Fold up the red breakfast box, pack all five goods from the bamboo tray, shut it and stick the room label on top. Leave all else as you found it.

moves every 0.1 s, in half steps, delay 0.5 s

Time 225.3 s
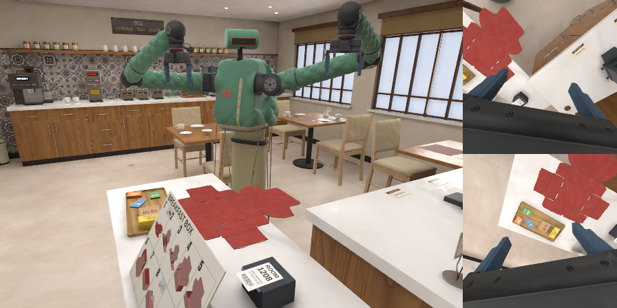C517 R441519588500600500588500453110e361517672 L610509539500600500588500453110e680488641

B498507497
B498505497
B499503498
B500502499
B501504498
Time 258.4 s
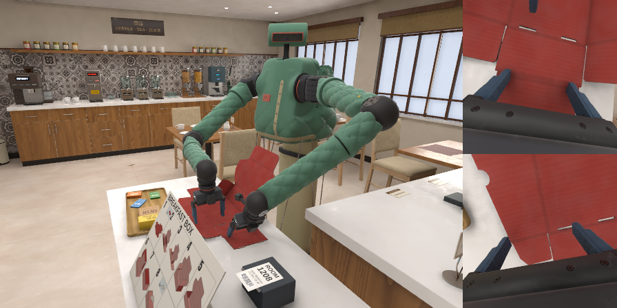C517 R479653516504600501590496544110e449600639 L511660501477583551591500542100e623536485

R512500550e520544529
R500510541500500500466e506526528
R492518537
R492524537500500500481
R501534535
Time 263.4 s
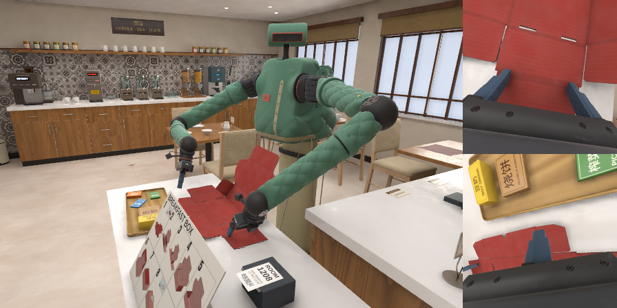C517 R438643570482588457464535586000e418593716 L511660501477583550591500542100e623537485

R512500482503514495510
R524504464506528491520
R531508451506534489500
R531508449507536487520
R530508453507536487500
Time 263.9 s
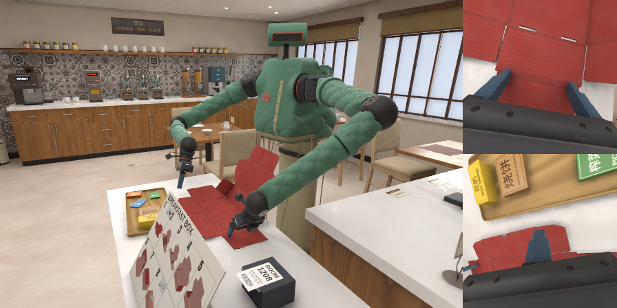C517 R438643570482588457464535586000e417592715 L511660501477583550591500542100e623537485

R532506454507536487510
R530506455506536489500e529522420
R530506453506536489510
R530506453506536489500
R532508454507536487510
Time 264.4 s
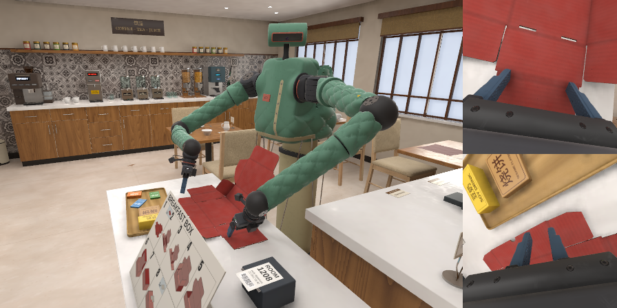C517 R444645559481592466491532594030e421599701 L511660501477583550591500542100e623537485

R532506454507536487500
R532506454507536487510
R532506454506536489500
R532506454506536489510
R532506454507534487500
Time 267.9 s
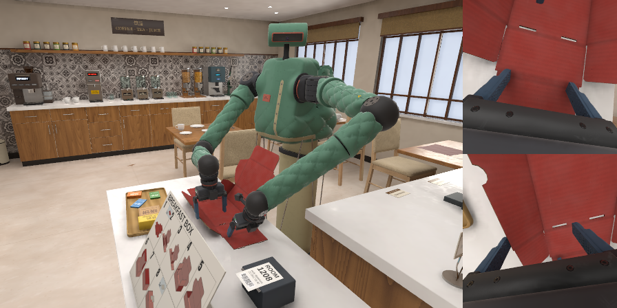C517 R481648517504600501591496542110e462615640 L511660501477583551591500542100e623536485

R505506542502502498473
R498514538502502498469
R495520536
R495524536502500500487
R504532531
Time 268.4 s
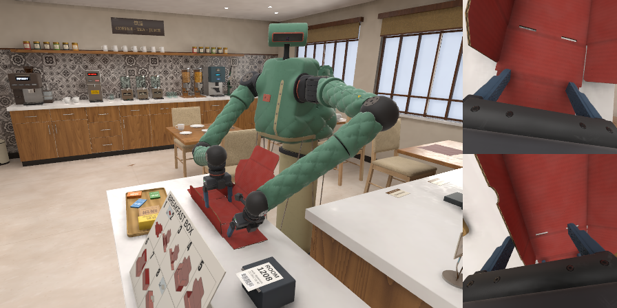C517 R488643528504600501590496543085e461619647 L511660501477583551591500541100e623536485

R517540528
R524544521500500498500
R527540516
R523538515
R516530514
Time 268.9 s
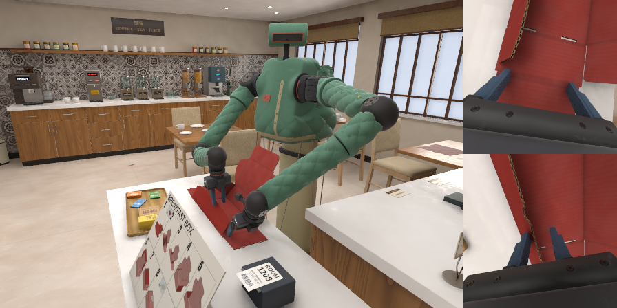C517 R488647537504600501591496542035e459623655 L511660501477583551591500541100e623536485

R498508512
R475484511
R455464511
R438450511
R430446524
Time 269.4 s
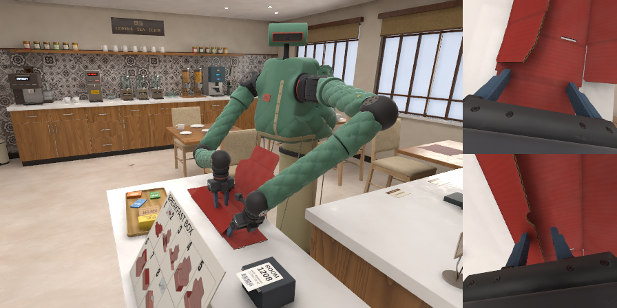C517 R490652540501600499591500542039e460626659 L511660501477583550591500541100e623536485

R428448542500498498493
R428454550499490504500
R430464549496482507500
R442480535496472509500
R452494525496466511495
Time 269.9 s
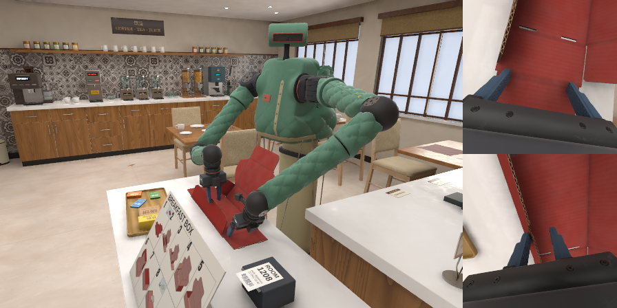C517 R480645542504600501590496542035e455623660 L511660501477583551591500541100e623537485

R460498516493462513500
R462498515493464513500
R466498517493464513500
R470498516493462513495
R470500516493462513500
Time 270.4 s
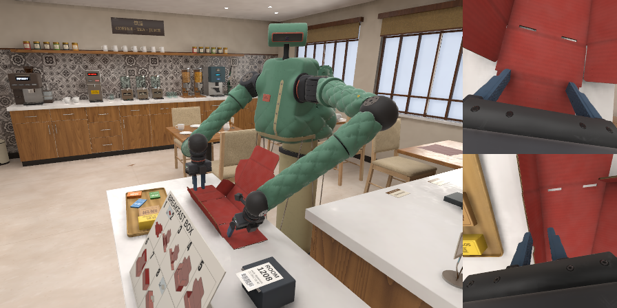C517 R464636552499600499583501556023e443617671 L511660501477583550591500541100e623537485

R474500515493464513500
R478502516491464512500
R478502516491462512494
R480502516493462513500
R482502517493464513500
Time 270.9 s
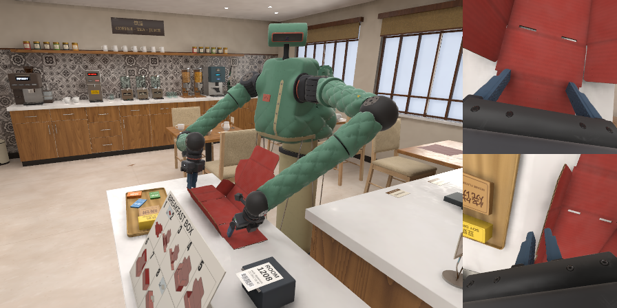C517 R454636556489599491558514580018e433610680 L511660501477583551591500541100e623537485

R482504519493464513500
R484506519493464513496
R481506521493464513500
R481510523493464513500
R481512525491464512500
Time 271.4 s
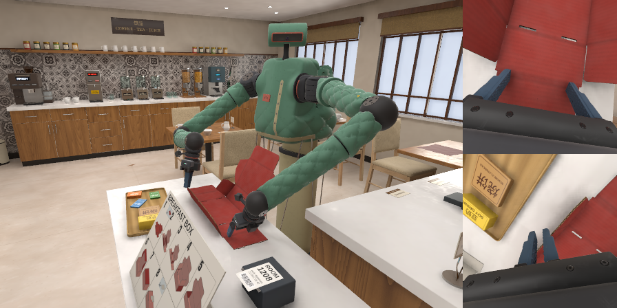C517 R449637560482596479527525593012e427604690 L511660501477583551591500541100e623537485

R478514526491462512494
R476516528493464513500
R478518528493466513500
R486510519494478507500
hold
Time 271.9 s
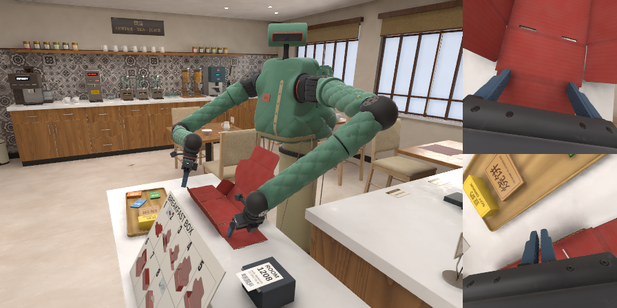C517 R444640565480592467492532595006e422600702 L511660501477583551591500541100e623537485

hold
hold
R499528504
R498556510e511518504
R499570512e513522505
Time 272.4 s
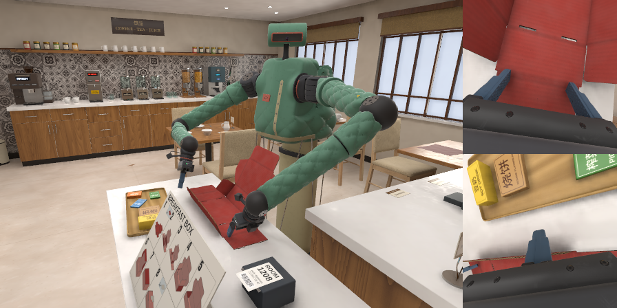C517 R439643570481588457464535587000e419596716 L511660501477583550591500541100e623537485

R499564512500500502500e513520507
R512546523502494502500
R527524534502486502500
R541498537504478503500
R554482534504474503500
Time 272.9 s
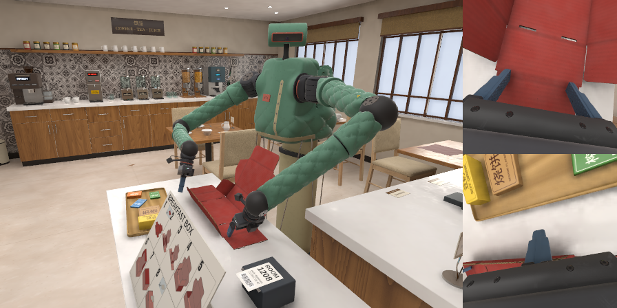C517 R439651571482588457465535587000e421598718 L511660501477583550591500541100e623537485

R563472523504470503500
R567474512502470502500e489484494
R569474494502468502500
R563478481502466502500
R557484473502464502500
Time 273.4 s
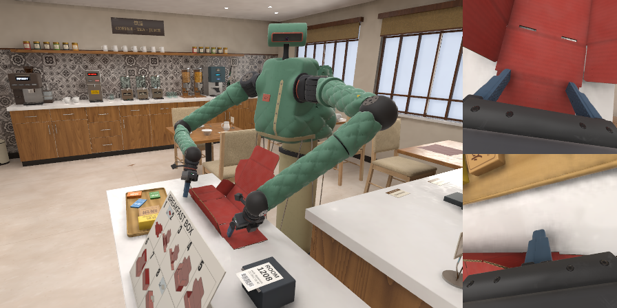C517 R445658578485589457454532583000e422600723 L511660501477583550591500542100e623537485

R543488468499464504500
R534494464497464504500
R525496458497464504500e491484453
R516500452495462503500e490480451
R508502451495462503500
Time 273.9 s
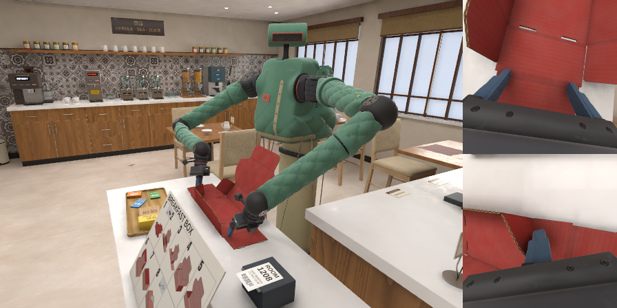C517 R461652578495589455432530567000e420597721 L511660501477583550591500542100e623537485

R497506454495464505500
R491508455493466505500
R482512459493474503500
R480512471496486501500
R497498504
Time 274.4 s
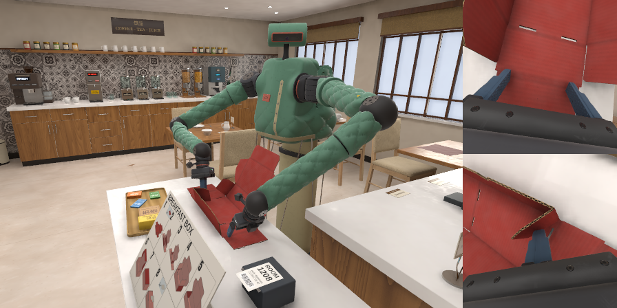C517 R468652567507588453412528540000e418593710 L511660501477583550591500542100e623537485

R519484537e493492523
R523474556496496501500
R515468556493490505514
R508462539487482505510
R506456520482474506517
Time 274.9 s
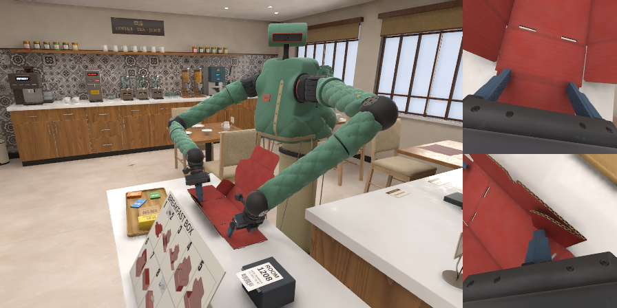C517 R465655557515587452405527518000e417591702 L511660501477583551591500542100e623537485

R506454509480472508500
R509454506478472508527
R509456508476472507500e490474527
R511456508474474507521e490474527
R512462509472478506500
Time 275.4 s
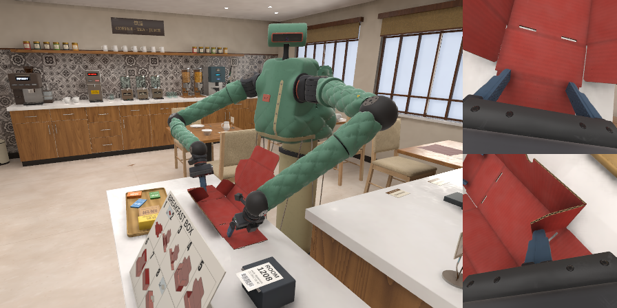C517 R469647568517583448403524507000e414587713 L511660501477583550591500542100e623537485

R520472510472480506516
R524480511468482506500
R526484512467486503518
R530490512465490501500
R534494513465492501518
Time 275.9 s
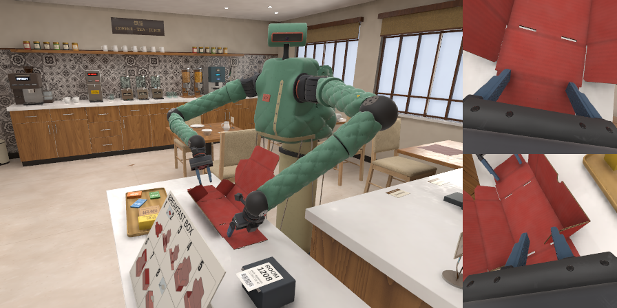C517 R471635570525573436403515479040e412581721 L511660501477583550591500542100e623537485

R536498514463492500500
R534498513463492500518
R534498515463492500500
R532498515465494501500
R523498509478496499500
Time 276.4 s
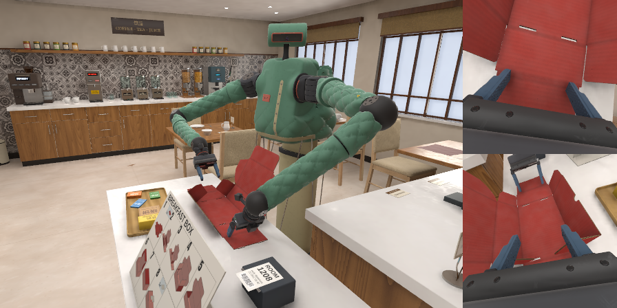C517 R478631573532553421407503464084e414584731 L511660501477583550591500542100e623537485

hold
hold
hold
R502502500
R502508500500500502500
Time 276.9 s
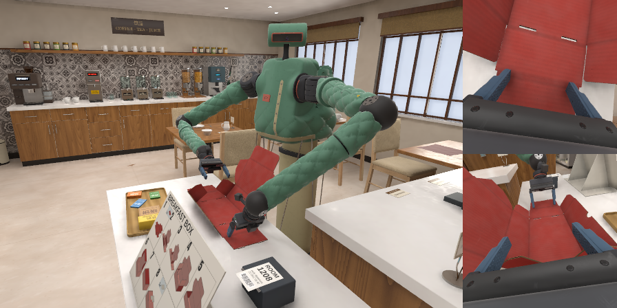C517 R486631577537527411409490459110e422595741 L511660501477583550591500542100e623537485

R500512500499500506500
R500516500496500509500
R500518500495500513500
R498518500496500511500
R485512493497500504500
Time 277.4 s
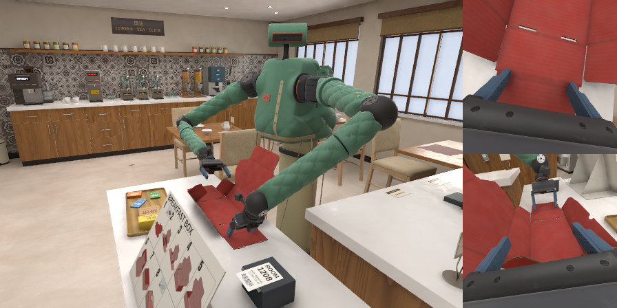C517 R486631577538526411410490459110e423596742 L511660501477583550591500542100e623537485

R472510488503500496500
R463512484502500498500
R459512481499500504500
R461512482498500510500
R463514482498500512497
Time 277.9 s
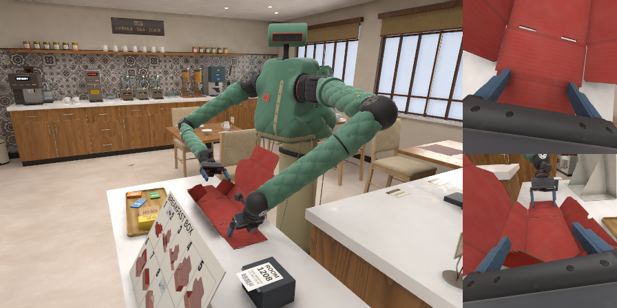C517 R486635576536525410411481459110e425600742 L511660501477583550591500542100e623537485

R476520489502500498500
R489526496510502484500
R498520500509502486500
R504512501505500497492
R505512503
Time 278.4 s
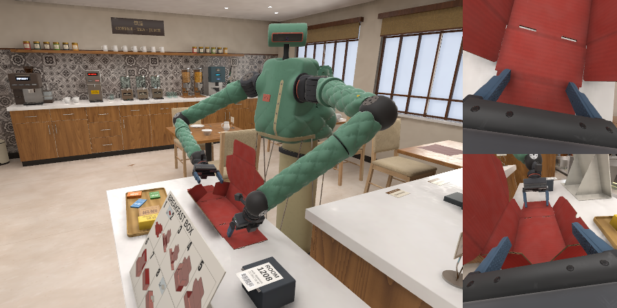C517 R476636572537525410411482458110e418590737 L511660501477583550591500542100e623537485

R508512502502500500492
R510512502
R510512502502500498493
R510512502
R510512502504500499492
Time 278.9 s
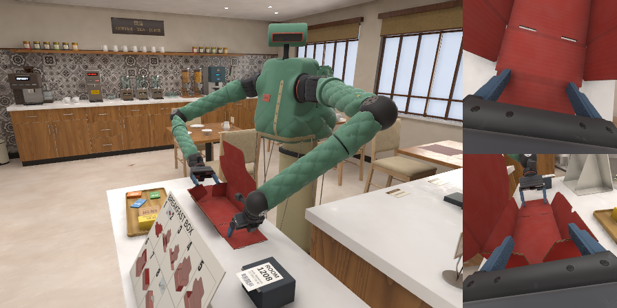C517 R474639571538525411410490458098e414584732 L511660501477583550591500542100e623537485

R510514502505500497500
R510512502505500497493
R510514502505502497500
R508512500503502495493
R510514502503500495500
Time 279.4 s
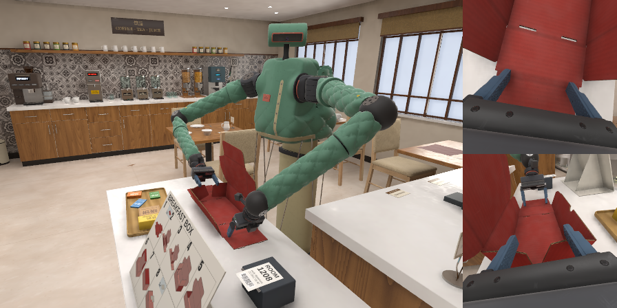C517 R475640571538525411410489458073e415586733 L511660501477583550591500542100e623537485

R508514502505500495493
R508516502505500495500
R508514502506500493494
R508514502506500491500
R508512502506500491494
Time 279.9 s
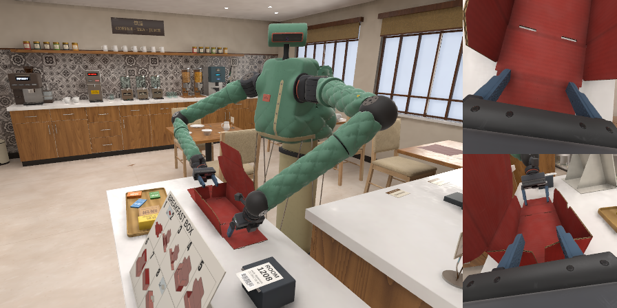C517 R477640571539525411409492458058e416588733 L511660501477583550591500542100e623537485

R510516502508500491500
R510516502508500489500
R510516500
R510518500505500495500
hold
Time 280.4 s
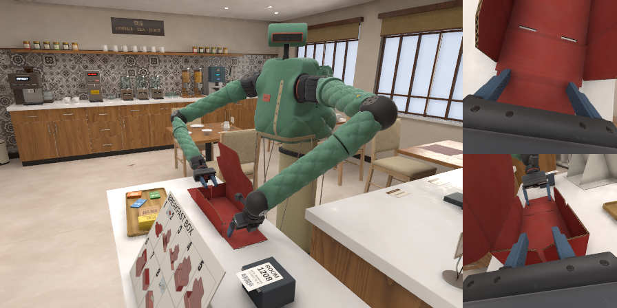C517 R478642571540525412409499458036e415586731 L511660501477583550591500542100e623537485

hold
R510522500502498502500 L506494501498490491497e504506501
R510526500501498506500 L507466497497484485491
R510526500503500505500 L507456497498478479500
L504460501499476475489e492478498
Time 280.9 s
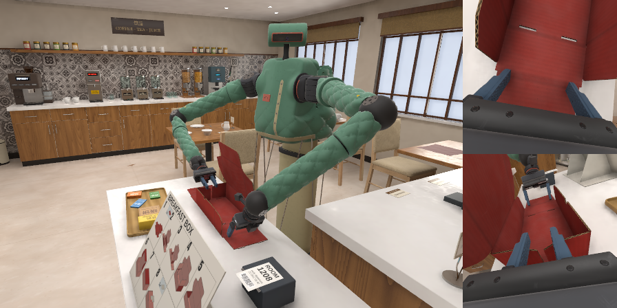C517 R478642571541525412409504459037e414584729 L511660501477583550591500542100e623537485

L503472507500474471500e486498499
L501474506500472471493e486502499
L498474508502474472500e474494499
Re492490472 L500478510502474472493
L495474513500474473500
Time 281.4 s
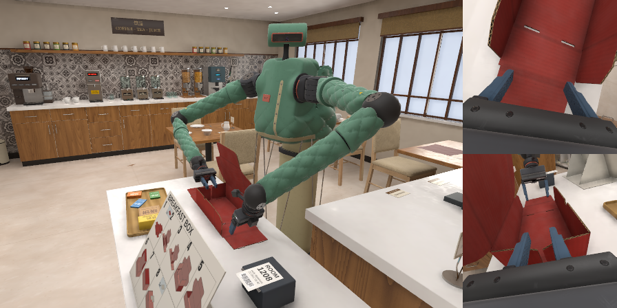C517 R478642571540525412409499459035e416587732 L512655500481586547585490552085e625534485

L496476518500474473493
L494470519501476474500
L493474523502476472492e460492498
L491472525500474471500e464502498
L492472527500474471492e467506499
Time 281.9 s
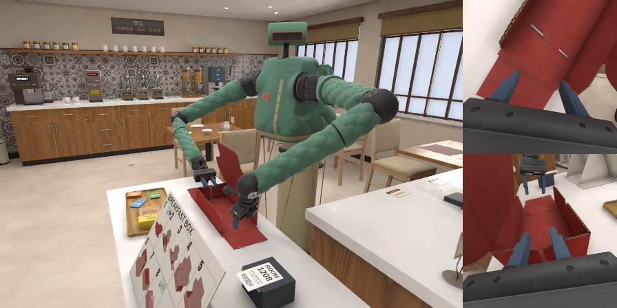C517 R478642571540525412409499459035e416586731 L512649502493589544565470570072e623531485

L492470529502474472500e461502500
L489470532502474472492
L489468534500474473500
L490468537500474473492
L490466537502474472500
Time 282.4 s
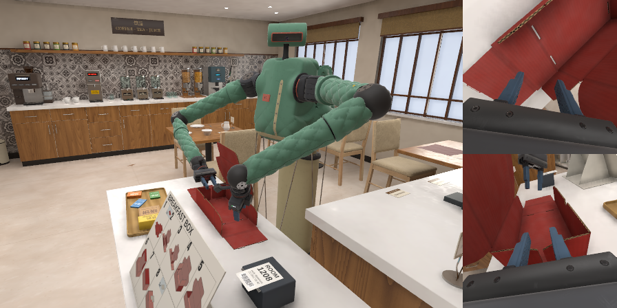C517 R478642571540525412409499459035e416587732 L510642507505590544538457582049e616527484

L493468535502476472492
L493466535501476474500
L495464536501474474492
L499464535502474472500e473496502
L499462535500474471493e477506501
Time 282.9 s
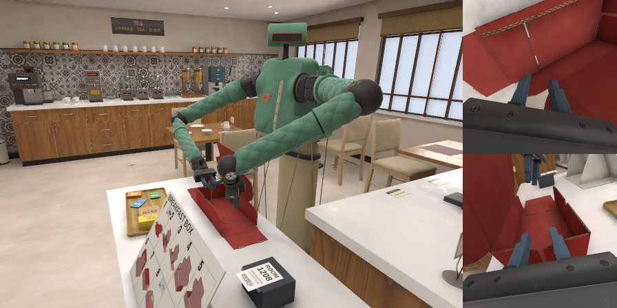C517 R478642571540525412409499459035e416587732 L507634516516587547506451587033e609524484

L501462533500474473500e479504502
L504462531501474474491
L506462530501474474500
L510460529501474476500
L526466530496480491500
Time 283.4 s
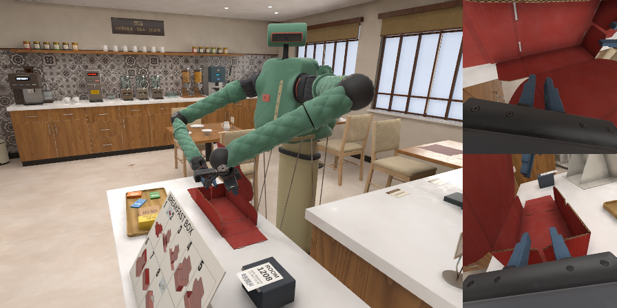C517 R478642571540525412409499459035e416587732 L505625525526581553473453584009e602519485

L544472534490486508500
L558478533487492522500
L565488532488498528500
L571500533492500521500e598528502
L565506530
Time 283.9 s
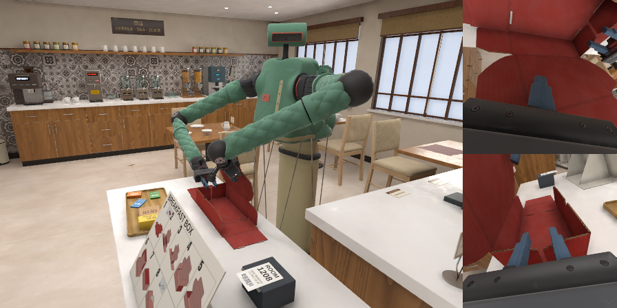C517 R478642571540524412409499459035e416587732 L507616533530575560445463575000e601516485

L516502501
L458492469500500500500
L438498436500502500500
L448512417499504504500
L463518425496512511500e466510497
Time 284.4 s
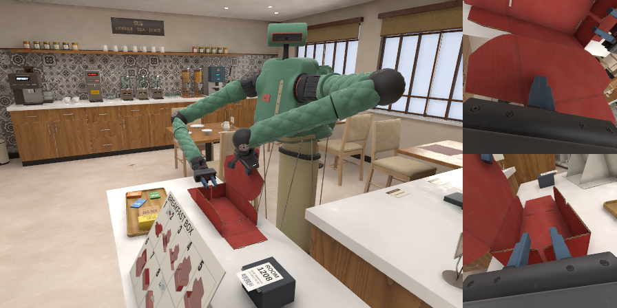C517 R478642571540525412409499459036e416587731 L522613542513584553448461576000e626515485

L469520442492522519500e468508497
L472520459489528524500e472508498
L474522470490528527500e476510499
L473520474490528527500e484512499
L473518474488528526500
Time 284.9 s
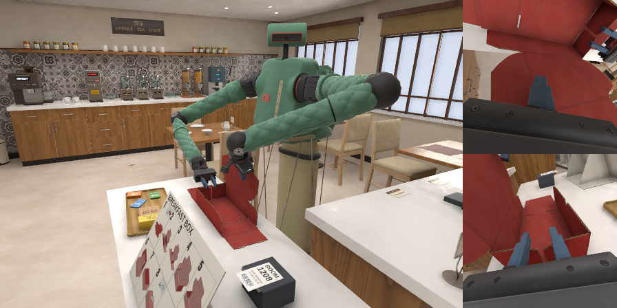C517 R478642571540524412409499459035e416587731 L513615528513584553450460577000e623518485

L475518474489530524500
L475518474491528525500
L475518474491528525500
L473518472490528527500
L473516474490528527500
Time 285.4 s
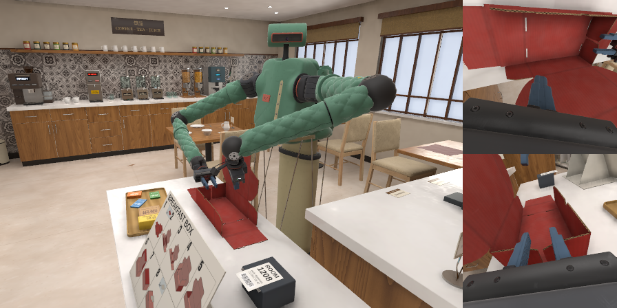C517 R478642571540525412409499459035e416587731 L506620518506590543480459589000e619520485

L473520474490528527500
L473518474488528526500
L472516476488528526500
L472518476491528525500e488516499
L472516476491528525500
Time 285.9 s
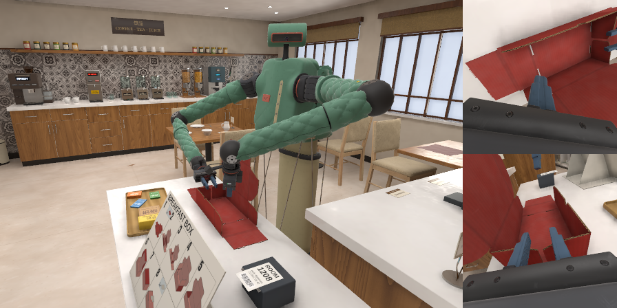C517 R478642571540525412409499459035e416587732 L498625511495593535513466593000e618524484

L473516474491528525500
L474518476490528527500
L473516474490528527500
L472516476489528524500
L472514476489528524500
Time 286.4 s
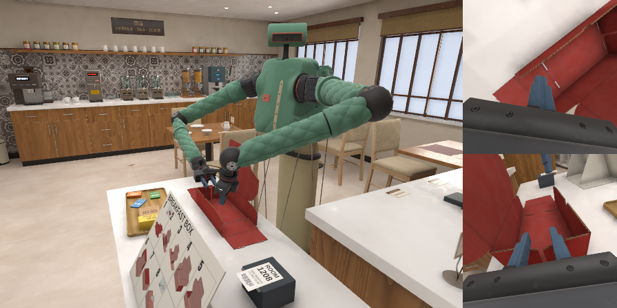C517 R478642571540525412409499459035e416587731 L491631504482594530543480588000e618529484

L474516478491526525500
L484508486494516517500
hold
hold
hold
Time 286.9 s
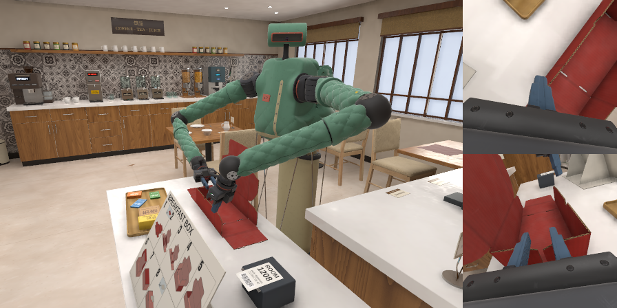C517 R478642571540525412409499459035e416587731 L483635497469591528567500575000e617535485

R510524502505498497500 L498526508
R510524502505498495500 L495554513e463528502
Re491488474 L495570515e460532504
L497564514
L518554520503496496500
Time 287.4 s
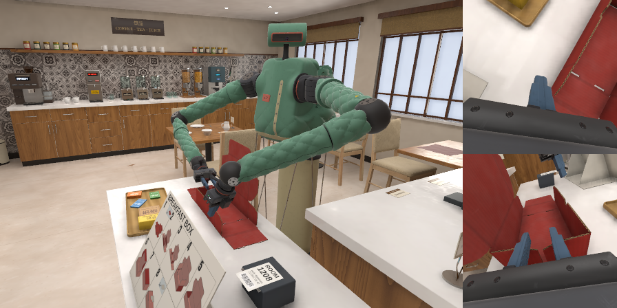C517 R478642571540525412409499459035e416587732 L481637495463588529573509568000e618539485

L538534522506490493500
L556516524508484489500
L563504530511480488500
L555500538512476484500
L544500544514474482500e504490499
